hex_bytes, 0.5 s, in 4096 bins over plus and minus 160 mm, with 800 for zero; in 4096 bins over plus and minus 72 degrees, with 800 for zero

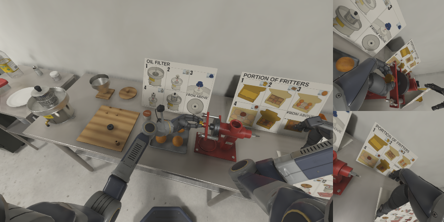R 476 456 247, 0 100 0, 42 0 91, 96, tips 15 -12 123, 21 106 124, 4 106 125, -13 107 122, -28 104 102. L 151 535 373, 97 0 -25, -23 -38 -90, 20, tips 17 -30 124, 23 -64 124, 6 -66 125, -10 -41 58, -21 -40 53. Base. Head 0 50. Camera 1527, 0 77 64, 100 0 0

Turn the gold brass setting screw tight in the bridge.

8008008008008008000008008008008008008008008008008008008008008008007FB8098097F17FFA74F307F28028018008008007F98117FF7F67EE7F17F97ED7EF800800800800800
